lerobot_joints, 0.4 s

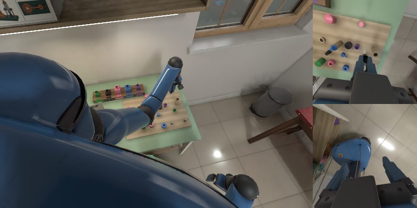R joints 7 -33 136 0 -103 -2, 230 -236 131, 0 0 -100, -8 -100 0, 94. L joints 0 28 79 0 -107 43, 599 214 179, 0 -1 -100, 68 -73 0, 11. Torso joints 731. Base. Head 30 59. Camera 89 33 891, 44 26 -86, 50 -87 0
{"right_j1.pos": 7.3, "right_j2.pos": -33.0, "right_j3.pos": 135.7, "right_j4.pos": -0.2, "right_j5.pos": -102.7, "right_j6.pos": -2.5, "right_grip.pos": 100, "left_j1.pos": 0.0, "left_j2.pos": 28.2, "left_j3.pos": 79.0, "left_j4.pos": 0.3, "left_j5.pos": -107.2, "left_j6.pos": 43.0, "left_grip.pos": 11, "t1.pos": 731.4, "forward.pos": 0.0, "left.pos": 0.0, "turn_left.pos": 0.0, "pan.pos": 30.1, "tilt.pos": 59.4}

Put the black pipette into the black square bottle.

{"right_j1.pos": 7.3, "right_j2.pos": -33.0, "right_j3.pos": 135.7, "right_j4.pos": -0.2, "right_j5.pos": -102.7, "right_j6.pos": -2.5, "right_grip.pos": 100, "left_j1.pos": 10.6, "left_j2.pos": 24.1, "left_j3.pos": 86.4, "left_j4.pos": 0.2, "left_j5.pos": -111.0, "left_j6.pos": 34.1, "left_grip.pos": 8, "t1.pos": 731.4, "forward.pos": 0.0, "left.pos": 0.0, "turn_left.pos": 0.0, "pan.pos": 30.0, "tilt.pos": 59.4}
